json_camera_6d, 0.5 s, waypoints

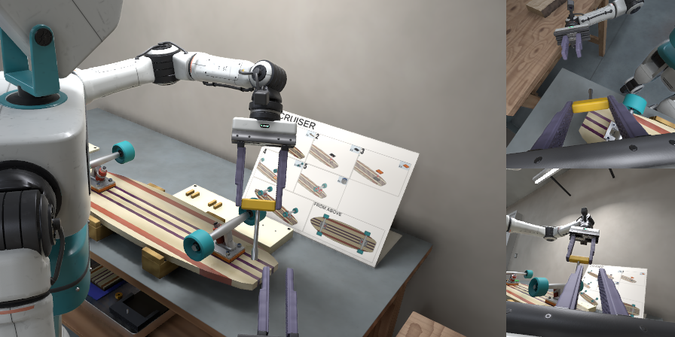R 43 190 885, 4 -75 66, 100 8 4, 30. L 11 68 1014, -8 99 -11, -100 -8 -2, 68. Base. Camera 748, 8 -89 -44
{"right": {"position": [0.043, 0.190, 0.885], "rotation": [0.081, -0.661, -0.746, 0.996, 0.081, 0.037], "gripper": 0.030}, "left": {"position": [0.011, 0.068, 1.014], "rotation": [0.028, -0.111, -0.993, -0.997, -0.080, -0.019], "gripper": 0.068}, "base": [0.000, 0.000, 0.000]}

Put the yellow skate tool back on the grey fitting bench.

{"right": {"position": [0.043, 0.189, 0.885], "rotation": [0.081, -0.659, -0.748, 0.996, 0.080, 0.037], "gripper": 0.030}, "left": {"position": [0.045, 0.059, 0.986], "rotation": [0.062, -0.429, -0.901, -0.997, -0.077, -0.032], "gripper": 0.058}, "base": [0.000, 0.000, 0.000]}
